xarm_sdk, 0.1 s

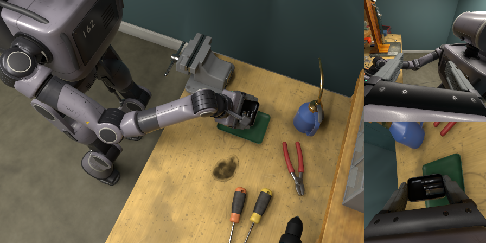R 661 -33 969, 53 51 -68, 7 -83 -56, 77. L 375 151 1290, -29 -96 -7, -95 29 -6, 94. Camera 690 -606 1901, -19 44 -88, 92 40 0
right.set_servo_cartesian([661.0, -32.9, 969.3, -140.5, -28.1, -16.4])
right.set_gripper_position(700)
left.set_servo_cartesian([375.1, 150.9, 1290.2, -138.1, -84.6, -148.8])
left.set_gripper_position(850)

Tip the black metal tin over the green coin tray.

right.set_servo_cartesian([660.9, -29.5, 971.7, -138.7, -17.0, -28.1])
right.set_gripper_position(646)
left.set_servo_cartesian([374.9, 151.0, 1290.3, -138.0, -84.6, -148.9])
